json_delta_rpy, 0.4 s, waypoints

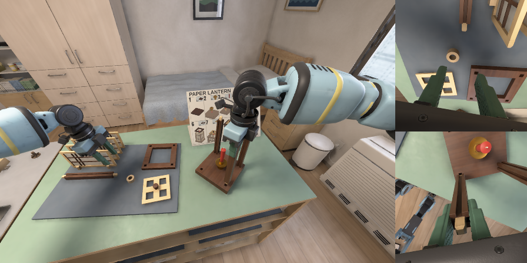R 455 -129 254, 0 -1 -100, 77 -64 1, 22. L 524 342 148, -2 -28 -96, 99 -15 3, 42. Base. Camera 146 -2 608, 75 -2 -66, -2 -100 0

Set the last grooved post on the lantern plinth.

{"right": {"position": {"x": 0.4, "y": 0.1, "z": -0.2}, "grip": 0.00}, "left": {"position": {"x": -12.1, "y": 105.0, "z": -74.8}, "rotation": {"roll": 13.8, "pitch": -13.9, "yaw": 10.5}}, "base": {"forward": 0.0, "left": 0.1, "turn_left": 0.0}}
